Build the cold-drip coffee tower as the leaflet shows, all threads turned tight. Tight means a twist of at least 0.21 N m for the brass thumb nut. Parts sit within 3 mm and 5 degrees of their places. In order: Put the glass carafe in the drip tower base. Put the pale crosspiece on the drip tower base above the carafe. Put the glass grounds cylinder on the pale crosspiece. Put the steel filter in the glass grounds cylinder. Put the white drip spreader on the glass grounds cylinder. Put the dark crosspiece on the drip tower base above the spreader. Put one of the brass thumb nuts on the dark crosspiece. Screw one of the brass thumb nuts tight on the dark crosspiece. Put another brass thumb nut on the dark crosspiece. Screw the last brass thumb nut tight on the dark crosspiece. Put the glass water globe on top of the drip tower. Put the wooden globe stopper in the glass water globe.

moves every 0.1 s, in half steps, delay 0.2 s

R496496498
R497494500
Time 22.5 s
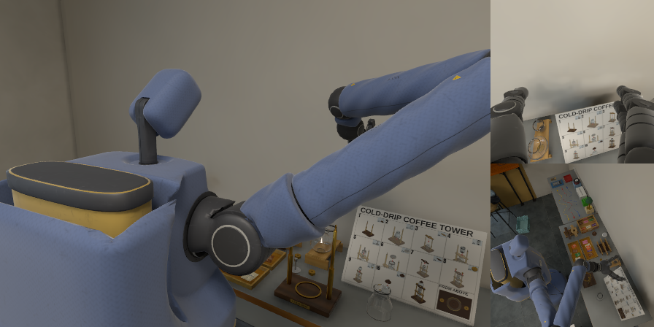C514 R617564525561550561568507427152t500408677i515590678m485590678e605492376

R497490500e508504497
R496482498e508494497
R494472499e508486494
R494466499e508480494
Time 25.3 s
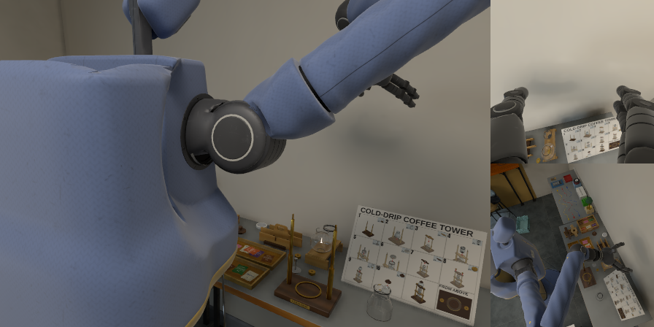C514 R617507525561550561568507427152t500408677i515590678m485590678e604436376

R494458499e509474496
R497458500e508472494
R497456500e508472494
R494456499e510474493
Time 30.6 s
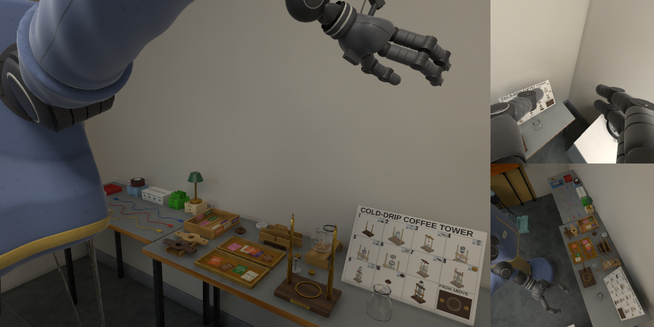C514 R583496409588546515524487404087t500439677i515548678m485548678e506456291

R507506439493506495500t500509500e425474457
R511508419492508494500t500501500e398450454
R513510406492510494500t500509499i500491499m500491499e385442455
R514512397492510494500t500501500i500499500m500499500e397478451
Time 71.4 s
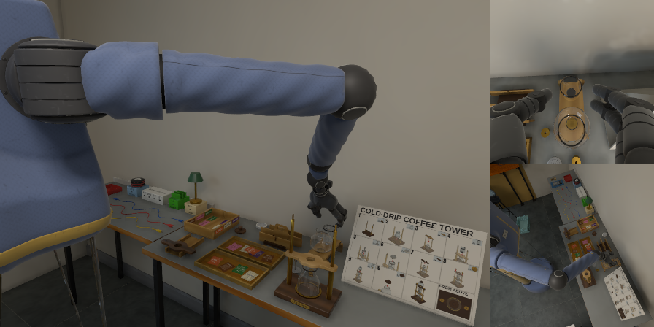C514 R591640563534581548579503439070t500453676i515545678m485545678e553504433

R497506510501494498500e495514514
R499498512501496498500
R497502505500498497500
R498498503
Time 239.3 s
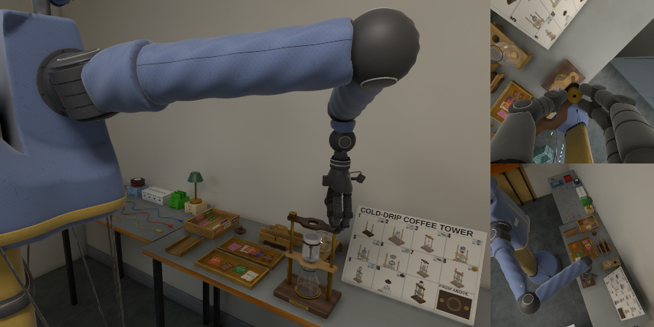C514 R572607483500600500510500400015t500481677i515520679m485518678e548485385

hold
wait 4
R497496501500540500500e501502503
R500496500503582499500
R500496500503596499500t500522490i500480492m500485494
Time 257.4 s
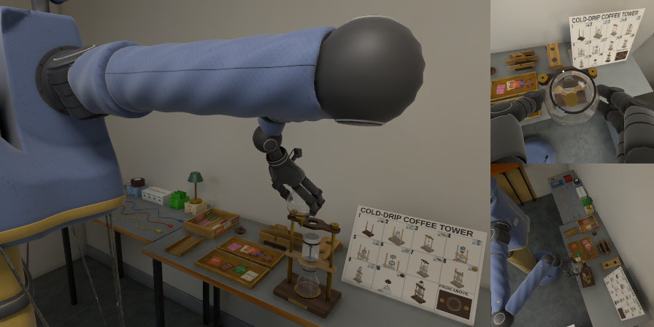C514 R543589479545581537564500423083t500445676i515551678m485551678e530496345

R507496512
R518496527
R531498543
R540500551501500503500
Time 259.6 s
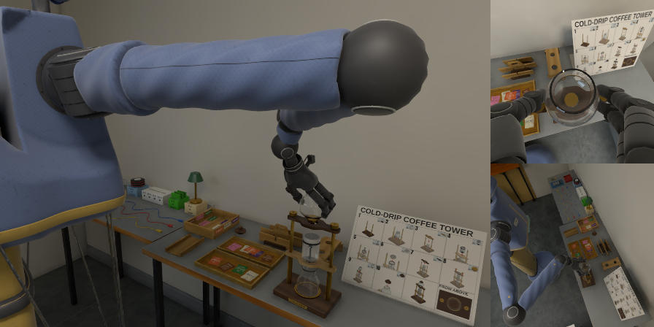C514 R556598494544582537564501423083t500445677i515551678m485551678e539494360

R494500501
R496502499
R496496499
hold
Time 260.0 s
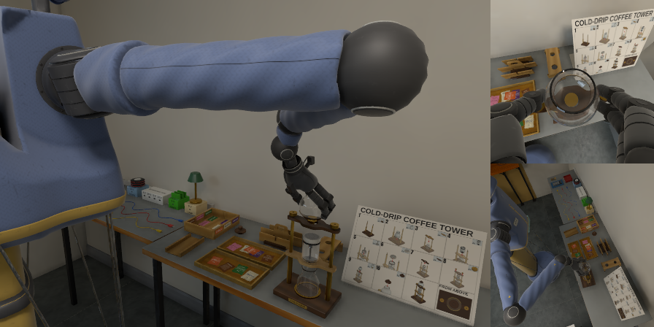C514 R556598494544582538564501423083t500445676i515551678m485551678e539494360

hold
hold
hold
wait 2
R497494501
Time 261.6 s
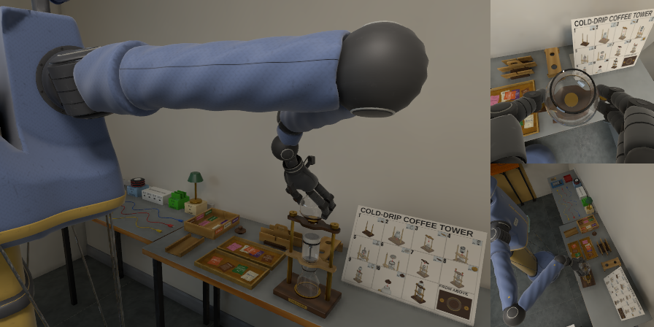C514 R556598494544582537564501423083t500445677i515551678m485551678e539495359

R496500499
R496500499
R496502499
hold
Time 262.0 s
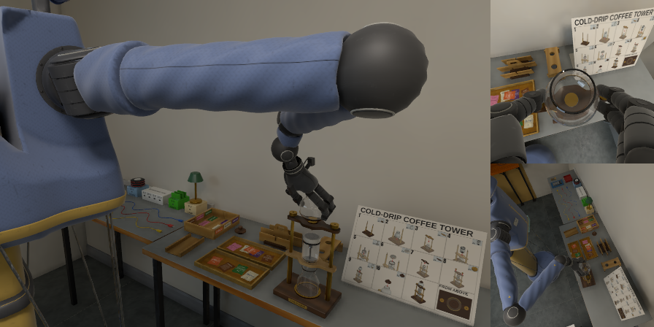C514 R556599494544582538564501423083t500445677i515551678m485551678e539495360

R497500501
R497500501
R496500499
R496500499
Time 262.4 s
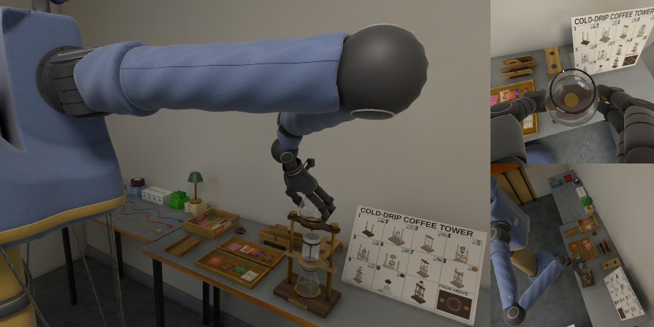C514 R556600494544582537564501423083t500445677i515551678m485551678e539495360

hold
hold
Rm500487499
Rt500507500i500494500m500494500
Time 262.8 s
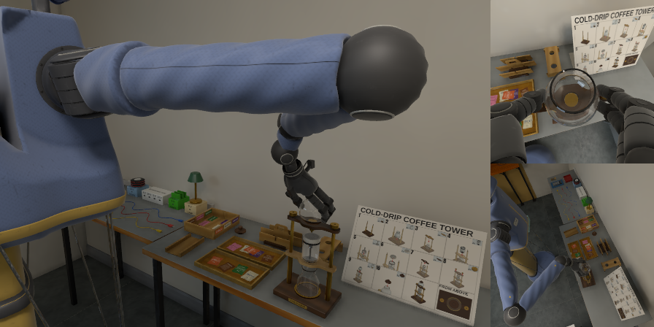C514 R556601494544582537564501423086t500444677i515552678m485552678e539496360

Rt500499500i500501500m500501500
Rt500498500i500502500m500502500
Rt500497500i500503500m500503500
Rt500497500i500504500m500504500
Rt500493500i500508500m500508500
Rt500495500
Ri500505500m500505500
hold
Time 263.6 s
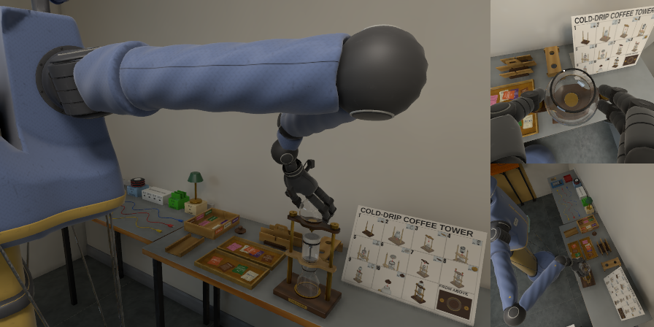C514 R556601494544582538564501423099t500438677i515559678m485559678e539496360

hold
hold
R482492490
R467484477
R451476462
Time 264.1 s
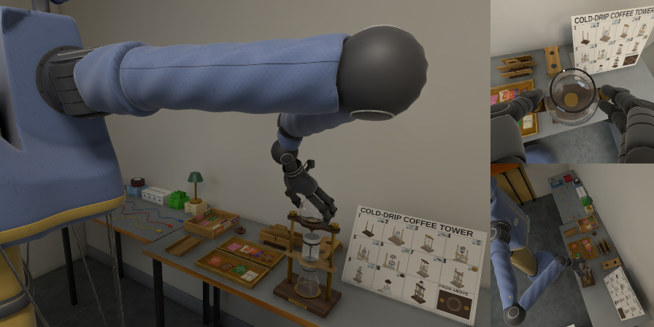C514 R555601493544582537564501423101t500437677i515561678m485561678e539496359

R441472452498502503500t500507500i500497500m500496500
R444474450491510513500t500515500i500489500m500488500
R459480457484518523500t500513500e511468522
R472492481480522525500i500489500m500488500e529460556
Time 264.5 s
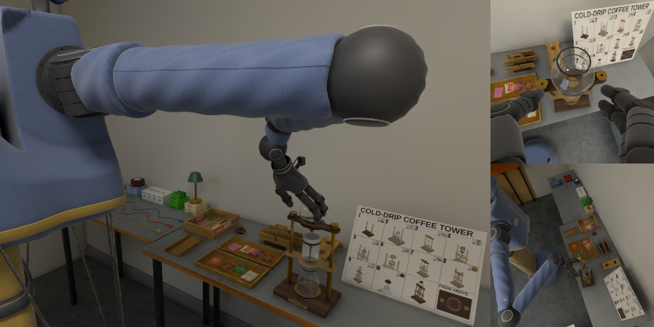C514 R544596483542584535562502421091t500443677i515558678m485557678e535496352

R477502506483522522500t500505500i500488500m500488500e536466571
R467516531490518518500t500510500i500488500m500488500e538476582
R455526552498516513500t500511500i500488500m500488500e538482589
R445536567503512509500t500512500i500487500m500488500e538492601
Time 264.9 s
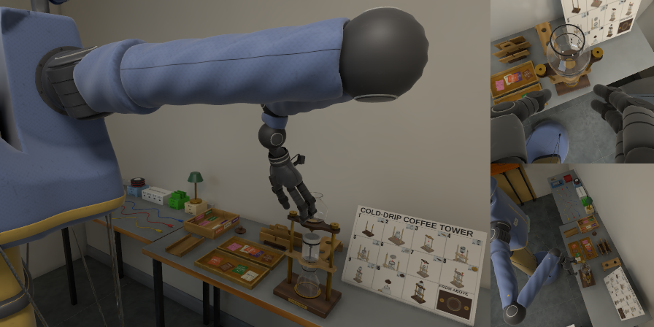C514 R538597482531593520549503413066t500454677i515543679m485542678e543488367

R438538576507510507500t500512500i500487500m500487500e534502599
R436538583511508505500t500512500i500487500m500488500e529512595
R436540583512508503500t500502499i500498499m500498499e526520597
R436542583514506505500t500507498i500494498m500494498e520528591
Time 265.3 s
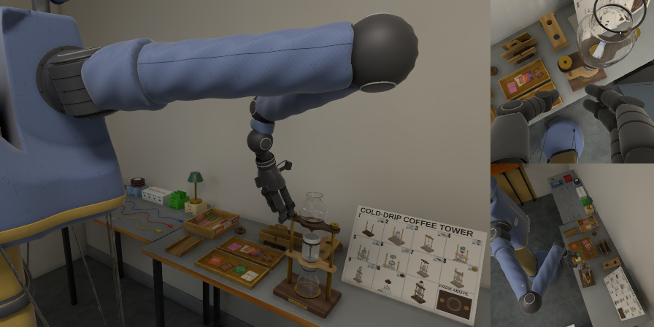C514 R526606499528593522541510409036t500469677i515528679m485527678e551487393

R439540582515504503500t500501500i500498500m500499500e515530588
R441540583515504503500t500507499i500494499m500494499
R440540585515506503500t500510497i500492498m500492498
R444540585512506503500t500501501i500499501m500499501
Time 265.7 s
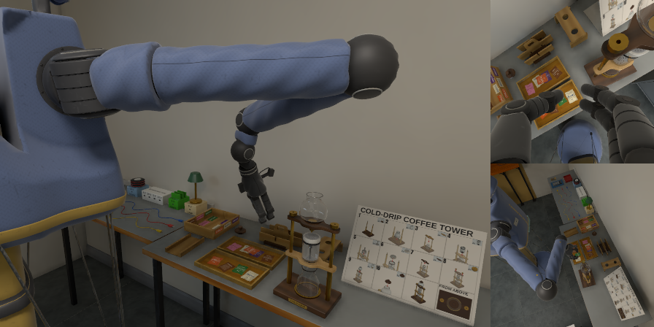C514 R513616518527592530536519409027t500474676i515524678m485524678e555493418

R449542586509504504500t500500501i500499500m500500501e498542591
R452544588508504506500t500496502i500504501m500504501e495542586
R458544590507504505500e490542585
R463544593504504505500i500502501e487542586
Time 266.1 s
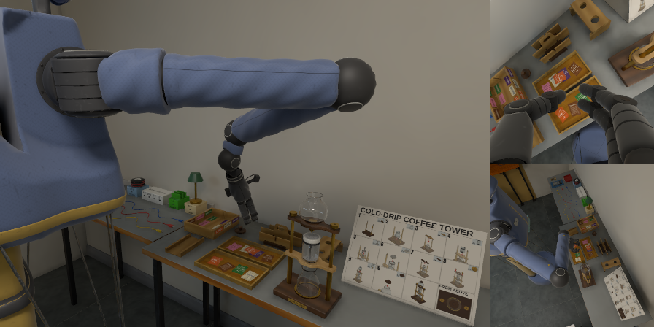C514 R502626537525590535531527409022t500477676i515521677m485521678e554501442

R467544594502504508500e483540578
R473546596499506509500
R480544597496506509500m500500501
R483544600493504510500
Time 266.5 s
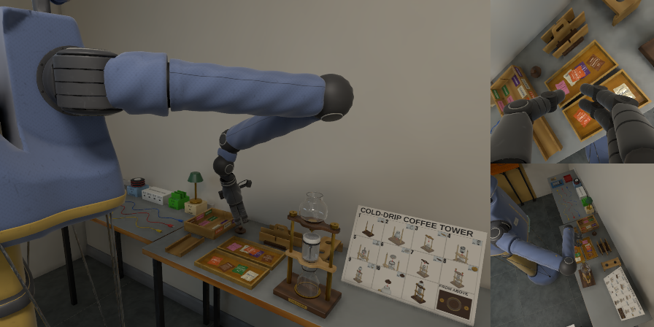C514 R495637558522591534526528408025t500476676i515523678m485523678e550510464

R490544597490504510500
R494546598488504511500
R498546598487504513500e458528583
R503546599485506511500
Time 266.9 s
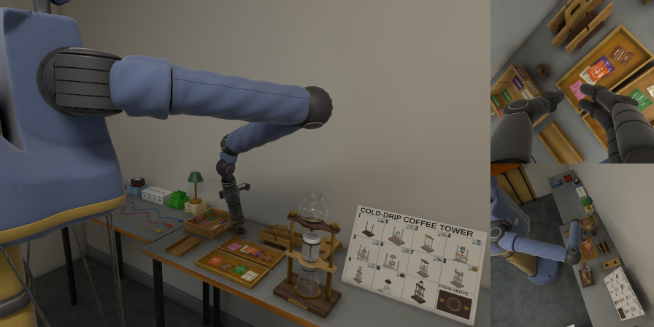C514 R493648580515595526520523405025t500476676i515523678m485523678e542518483

R508544598482506512500
R510540592480504511500
R510538584483504510500
R508530566486504507500
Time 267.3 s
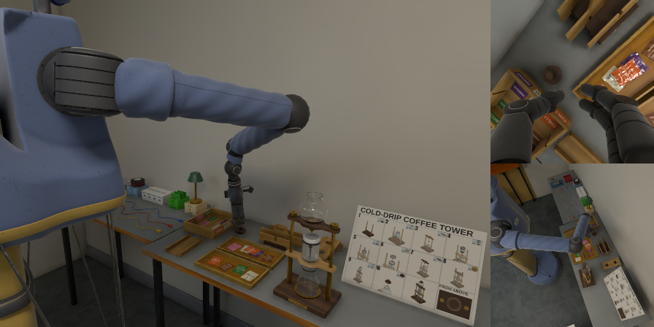C514 R495659602506599511515510402025t500476676i515523678m485523678e529524505

R507520551489502505500
R502514536493502503500
R501510523497502501500
R500504514497500501500
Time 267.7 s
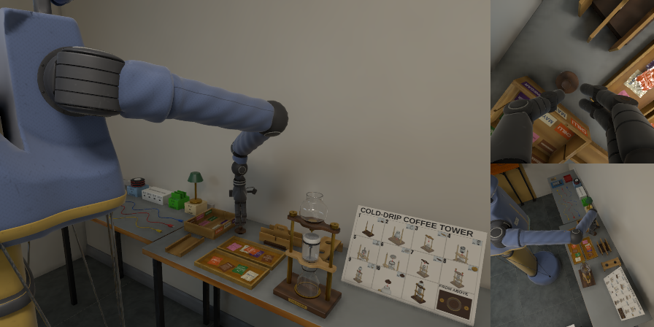C514 R496665614500600502512502401025t500476676i515523678m485523678e517529518

R500502510
R500502507
R498500506500500500500
R498498503
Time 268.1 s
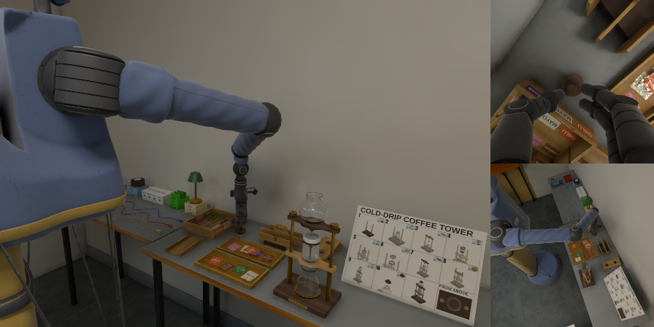C514 R497666616500600500512500401025t500476676i515523678m485523678e514530521

hold
hold
hold
hold
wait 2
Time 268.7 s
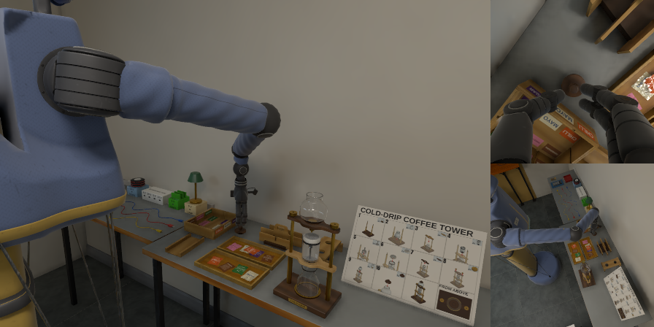C514 R497667617500600500512500401025t500476676i515523678m485523678e513530521

hold
hold
R498498499
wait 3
R498500499
R500504500498502499500
R502508501
R499508502
R498508499
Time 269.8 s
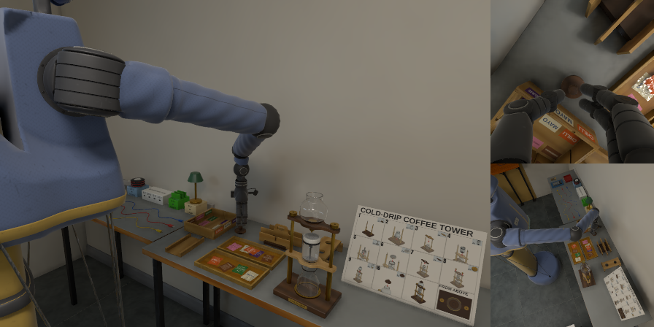C514 R498668617500600499511499401025t500476676i515523678m485523678e512531522

R498508499
R498510499
R497510498
R497508498
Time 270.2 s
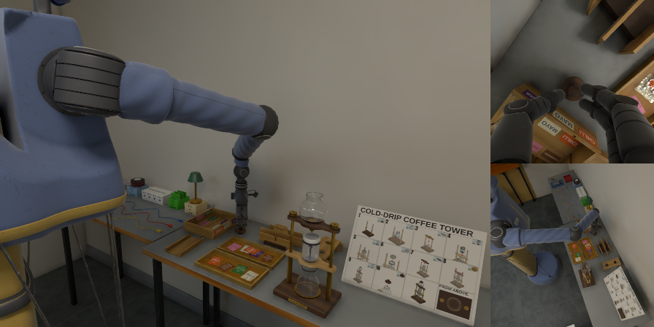C514 R498670617500600499511499401025t500476676i515523678m485523678e512533522

R497508501
R497508501
R498508499
R498508499
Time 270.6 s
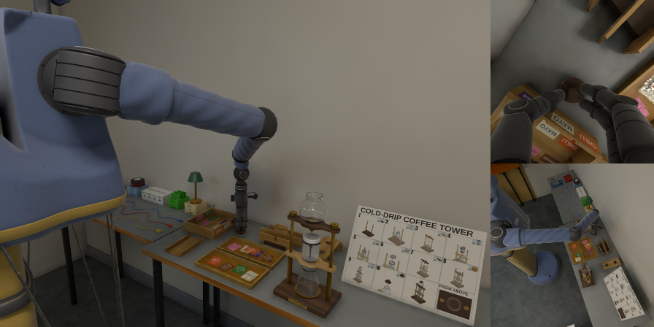C514 R498673617500600499512499401025t500476676i515523678m485523678e511535523

R497506501
R497502501
hold
R496500499
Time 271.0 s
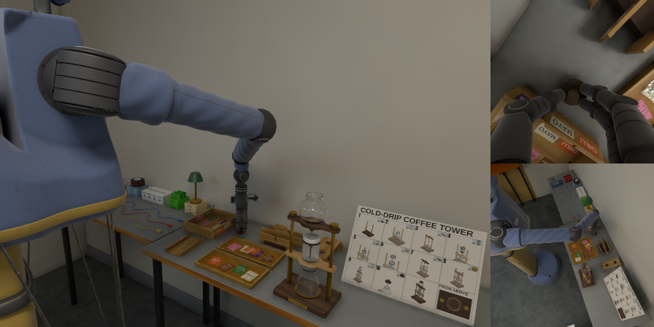C514 R498675617500600499511499401025t500476676i515523678m485523678e510536523

hold
R498500499
R498502499
R497498501
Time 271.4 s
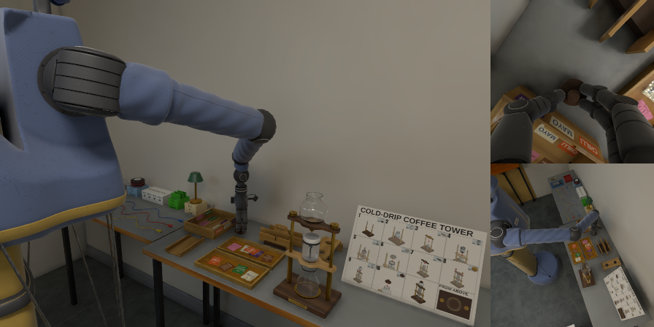C514 R498675617500600499511499401025t500476676i515523678m485523678e510536523

hold
hold
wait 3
R497496498
Rt500503501i500495500m500495500
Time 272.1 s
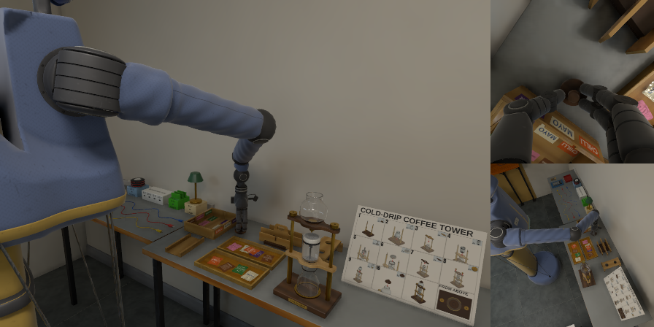C514 R498675617500600499511499401025t500476676i515523678m485523678e510536523

Rt500504501m500494500
Rt500505500i500494500m500494500
Rt500506500i500494500m500494500
Rt500506500i500494500m500494500
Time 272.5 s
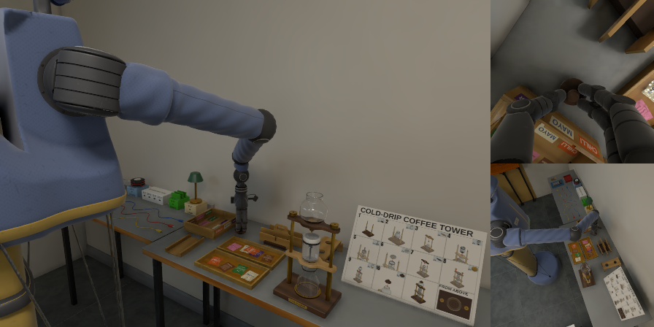C514 R498675617500600500512500401016t500479677i515518678m485518678e510536523

Rt500506500i500494500m500494500
Rt500503499i500498499m500498499
Rt500506497i500496498m500496498
Rt500509495i500493496m500493496
Rt500509496
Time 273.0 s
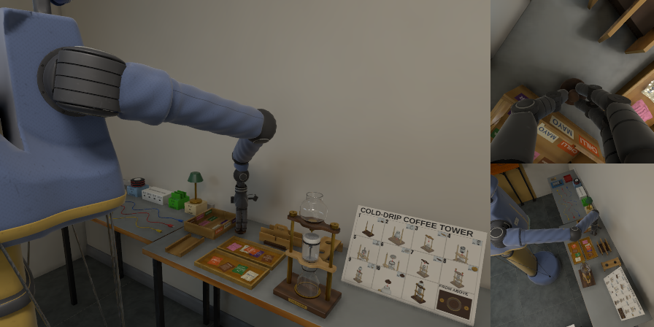C514 R498675617500600500511500401010t500482678i515515679m485515679e510536523

hold
Ri500494498
hold
hold
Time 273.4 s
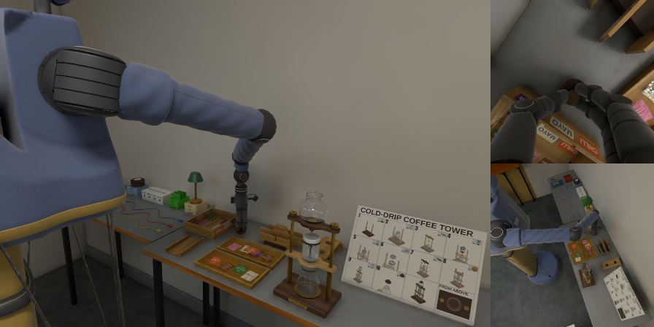C514 R498675617500600500511500401008t500483677i515514678m485514678e510536523

R498480499
R501462496503498499500
R507448478509494494500
R512442457517490490500
R519438440523484484500
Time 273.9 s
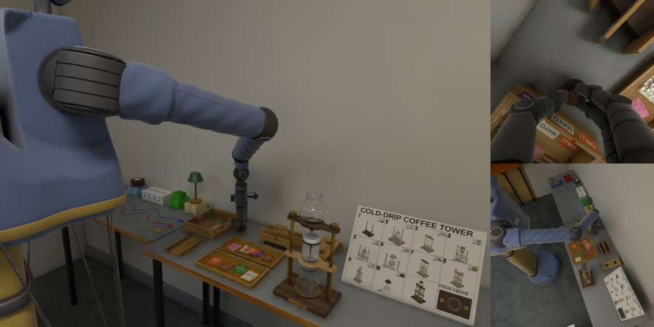C514 R498670616501600501513501401008t500483677i515514678m485514678e516531518

R522438428528482480500
R524438422527480478500
R524440419526480476500
R524436419521482480500
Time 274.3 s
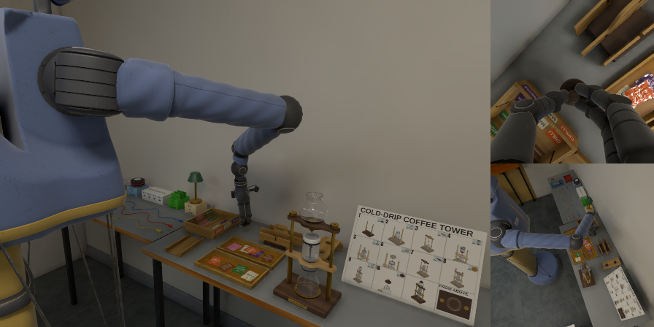C514 R503656602513597521526517405008t500483677i515514678m485514678e535519496

R525436418514484483500
R526434423508486484500e543450413
R526434423505488486500e531446419
R526432423501490488500
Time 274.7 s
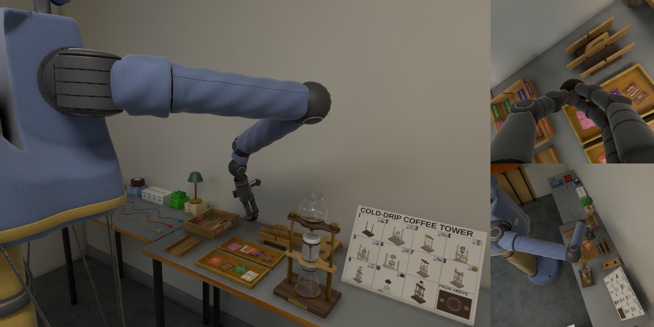C514 R509642585524590537542525413008t500483677i515514678m485514678e546508474

R525432425498490492500
R525430425496492492500
R524430426493492493500
R522430428491492496500e510442425
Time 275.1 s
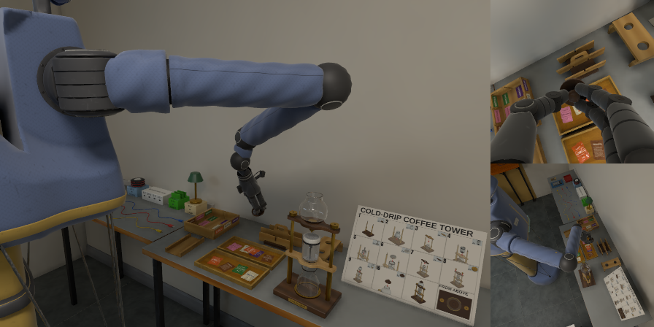C514 R516627567528587541551523417008t500483677i515514678m485514678e552496456

R524428429489494495500
R525428428488494497500
R524428426487494498500
R524428426487494498500
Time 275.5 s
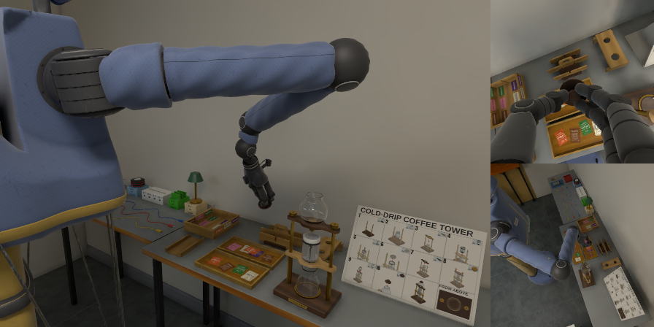C514 R521612551529588538556516419008t500483677i515514678m485514678e554484439

R525428428485494497500e493448425
R525428428485494497500e491450421
R525428428487494498500e488458414
R529430425484492499500
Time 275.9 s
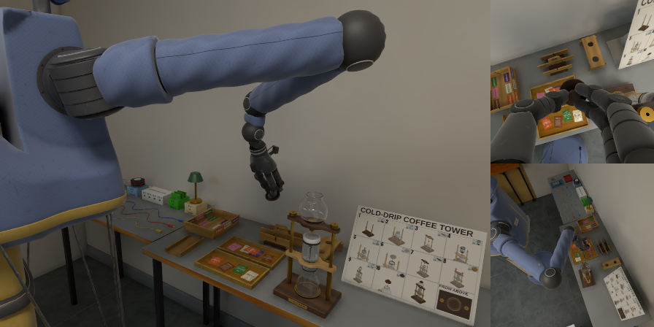C514 R527596534529591531561508421008t500483677i515514678m485514678e552473421

R530432424483490500500
R533436423482490502500
R536442418479488505500e480486409
R542450417477482509500e478492415
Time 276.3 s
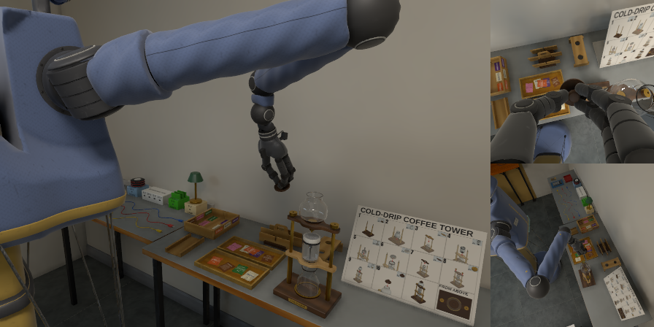C514 R533581517527593524567500426008t500483677i515514678m485514678e549466401

R546458418476480510500e480500423
R548474426475478515500e485506444
R543492440476478517500e493506468
R537502457482480516500
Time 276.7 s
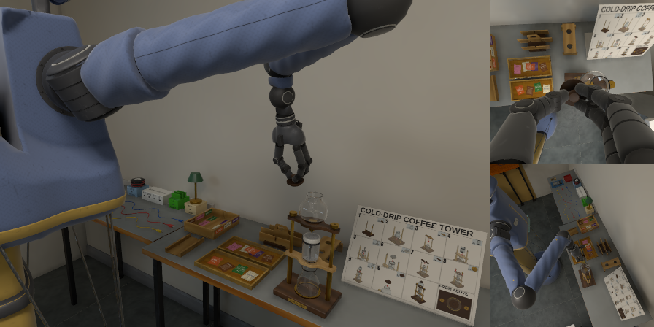C514 R543572498518598513577495436008t500483677i515514678m485514678e544466384

R529508471487484513500
R520510482489490509500
R512508486491494506500
R506504492495494504500
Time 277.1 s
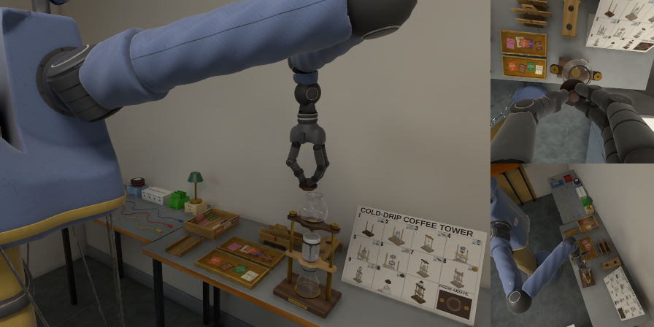C514 R551574489504600502586498449008t500483677i515514678m485514678e544467382

R502500494498496503500
R501500496499498502500
R501500498497498501500
hold
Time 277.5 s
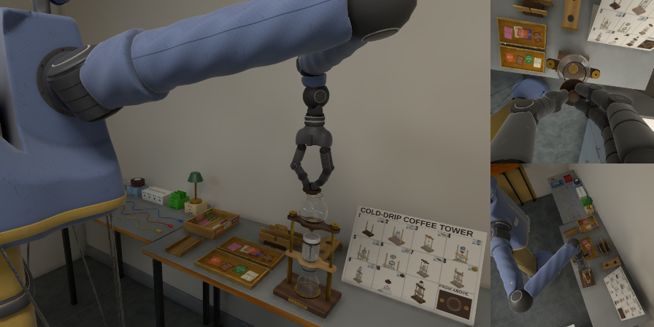C514 R552575487501600500588499452008t500483677i515514678m485514678e544467383

R497498501500500500500
hold
hold
hold
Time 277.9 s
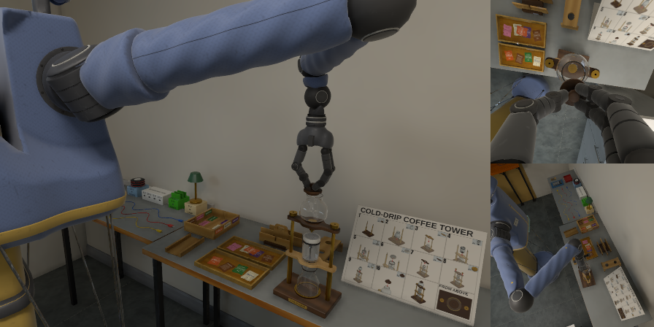C514 R553576487501600499588499453008t500483677i515514678m485514678e545467383

hold
hold
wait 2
R503498514
R510500528502500501500
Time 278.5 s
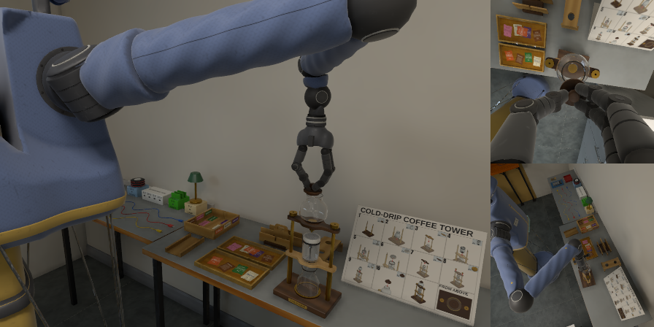C514 R553576487501600499588499453008t500483677i515514678m485514678e545467383

R512502535
R512504535503500499500
R507508522e504500515
R500512507
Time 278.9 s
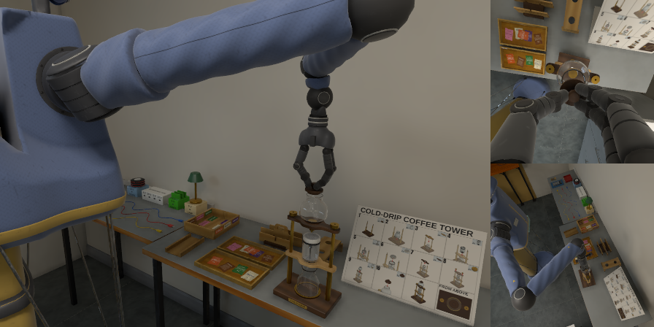C514 R556577493500600500588500453008t500483677i515514678m485514678e546467390

R496510499
R495510497
R497506501
R496502502
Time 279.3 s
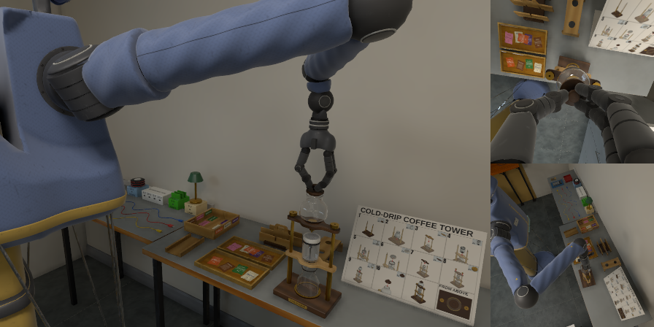C514 R556580495500600501588500453008t500483677i515514678m485514678e547467390

R496500502
hold
hold
hold
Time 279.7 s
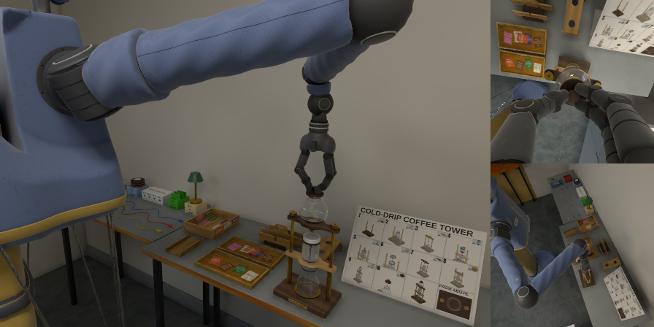C514 R556581495500600501588500453008t500483677i515514678m485514678e547468391

hold
Rt500507497i500496498m500495498
Rt500502499i500498499m500498499
Rt500499500i500501500m500501500
Rt500498500i500502500m500502500
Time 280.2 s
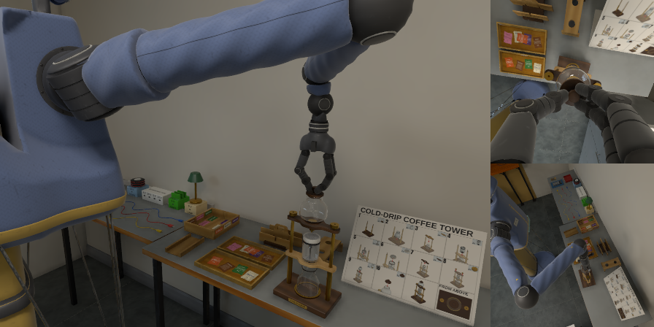C514 R556581495500600501588500453009t500483676i515514678m485515678e547468391

Rt500497500i500503500m500503500
Rt500496500i500504500m500504500
Rt500495500i500506500m500506500
Rt500497500
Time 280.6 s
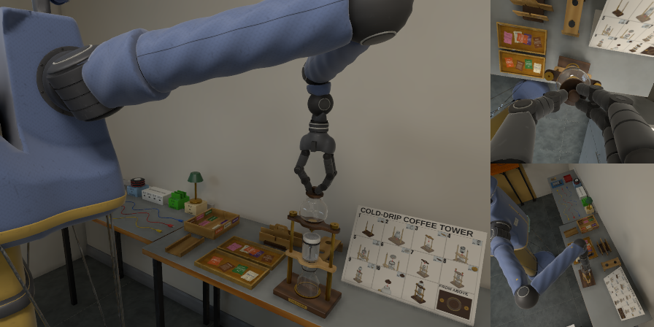C514 R556581495500600501588500453014t500480677i515517678m485517678e547468391

Ri500503500m500503500
hold
hold
hold
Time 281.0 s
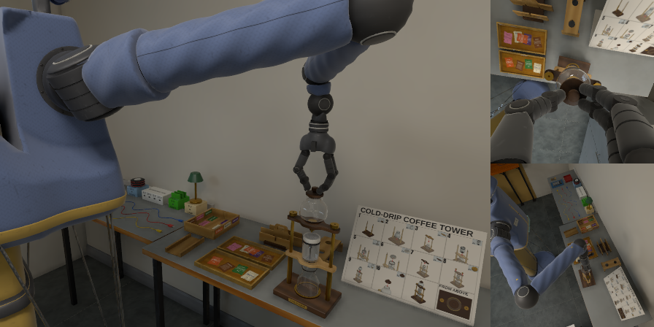C514 R556581495500600501588500453023t500477677i515522678m485522678e547468391

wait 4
R494482501t500492500i500508500m500508500
R494464501t500483500i500517500m500517500
R496446499t500483500i500517500m500517500
R496434499e488462497
R497426501e482442502
R497426501e484454499
